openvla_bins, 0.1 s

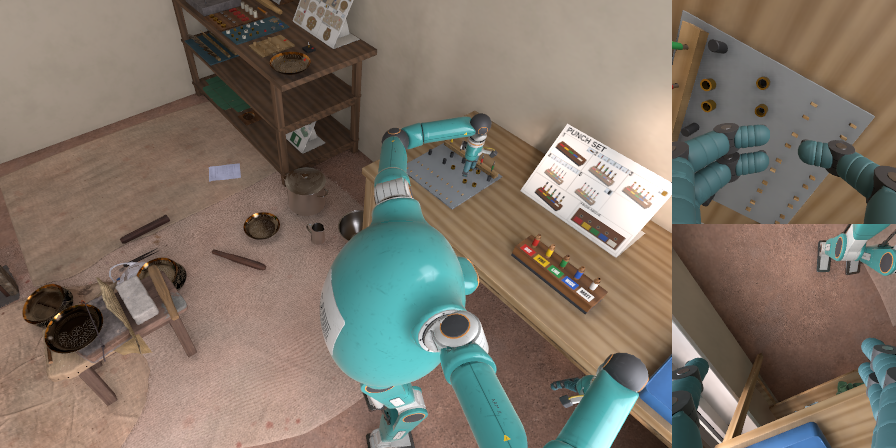R 542 433 1041, 0 66 75, -20 -74 65, 126, tips 0 -75 146, 12 74 147, -12 74 147. L 508 -207 1777, 5 58 81, -46 73 -50, 21, tips 0 19 130, 12 -18 131, -12 -19 131. Base. Camera 1306, 0 -66 -75

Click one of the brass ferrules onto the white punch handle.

128 128 128 128 128 128 255 128 128 128 128 128 128 128 128 128 128 128 128 128 128 128 42 128 128 128 128 128 128 128 128 128 143 122 132
